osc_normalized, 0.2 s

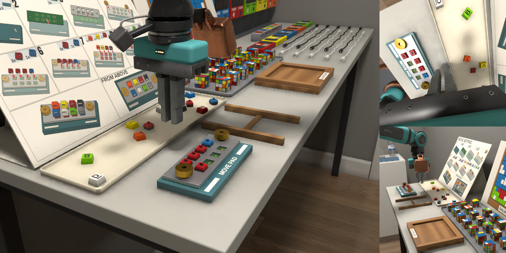R 498 510 67, -1 0 -100, 95 33 -1, 9. Camera 20 819 293, 74 -54 -40, -59 -81 -1

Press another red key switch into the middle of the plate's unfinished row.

[0.257, -0.038, -0.034, 0.007, 0.001, -0.084, 0.82]
